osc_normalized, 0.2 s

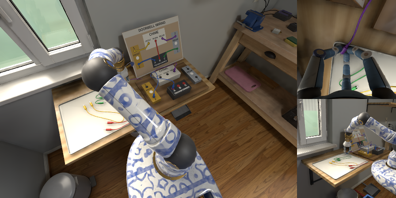R 610 81 861, 14 -1 -99, -98 14 -14, 12, tips 0 -21 147, 9 5 147, -9 5 147. Base. Camera 6 126 1539, 51 -19 -84, -35 -94 0

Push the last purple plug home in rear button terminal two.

[0.000, 0.000, 0.000, 0.000, 0.000, 0.000, 1.00, 0.000, 0.065, -0.024, 0.000, 0.000, 0.000, 0.000, 0.000, 0.000, 0.000, 0.000, 0.000]
